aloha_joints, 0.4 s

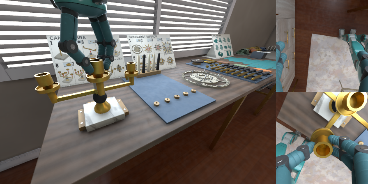R joints 94 53 -66 111 94 -93 136, 421 -98 216, 0 1 -100, 53 -85 0, 21, tips 0 -19 145, 12 18 146, -12 19 146. L joints 88 137 -54 120 -55 102 -77, 221 468 396, 0 0 -100, 0 -100 0, 126, tips 0 75 145, 12 -74 147, -12 -74 147. Torso joints 464. Base. Head -34 30. Camera 182 -50 276, 72 -48 -50, -56 -83 0
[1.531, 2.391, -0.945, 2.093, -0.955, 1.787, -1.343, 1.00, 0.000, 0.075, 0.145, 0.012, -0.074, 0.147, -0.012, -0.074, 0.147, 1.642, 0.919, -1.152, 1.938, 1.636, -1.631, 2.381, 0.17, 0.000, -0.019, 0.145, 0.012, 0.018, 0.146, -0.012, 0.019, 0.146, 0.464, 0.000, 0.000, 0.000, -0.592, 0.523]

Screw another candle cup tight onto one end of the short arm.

[1.531, 2.392, -0.944, 2.094, -0.955, 1.787, -1.342, 1.00, 0.000, 0.075, 0.145, 0.012, -0.074, 0.147, -0.012, -0.074, 0.147, 1.645, 0.919, -1.153, 1.937, 1.640, -1.637, 2.499, 0.05, 0.000, 0.010, 0.129, 0.012, -0.005, 0.135, -0.012, -0.003, 0.137, 0.464, 0.000, 0.000, 0.000, -0.592, 0.523]
